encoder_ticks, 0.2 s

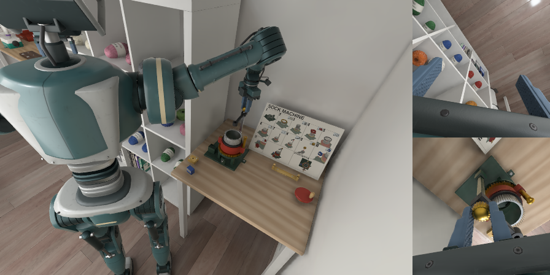R joints 3 115 -39 91 119 -58 -122, 302 -609 277, 0 0 -100, -97 -25 0, 24. L joints 113 37 -98 83 107 -98 46, 510 204 456, 0 0 -100, 0 100 0, 110. Torso joints 502. Base. Camera -481 -224 801, 73 -19 -65, -20 -98 6
2080,3356,1608,3082,3405,1392,660,24,3335,2474,930,2992,3270,932,2566,110,502,0,0,2048

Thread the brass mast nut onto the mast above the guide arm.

2073,3350,1611,3081,3396,1395,667,0,3334,2474,930,2992,3270,932,2565,110,502,0,0,2048
